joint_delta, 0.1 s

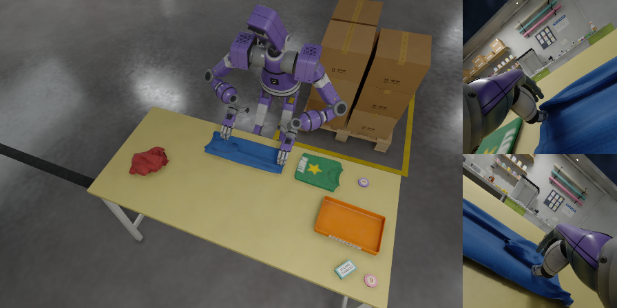R joints 23 47 -40 135 -29 -62 69, 433 -158 47, 50 0 -87, 87 1 50, 30, tips 15 24 124, 21 69 125, 4 69 125, -12 70 122. L joints 26 44 -34 124 -27 -52 69, 496 189 43, 56 1 -83, -83 -1 -56, 29, tips 15 -25 125, 21 -69 126, 4 -69 125, -12 -70 122. Torso joints 422. Base. Camera 1470 370 1432, -53 -27 -80, -38 92 -5

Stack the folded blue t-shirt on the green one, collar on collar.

R561516514538666414431504t500498500i500503500m500502500r500503500 L534530496548613427448503t500502500i500499500m500498500r500498500 B500500500
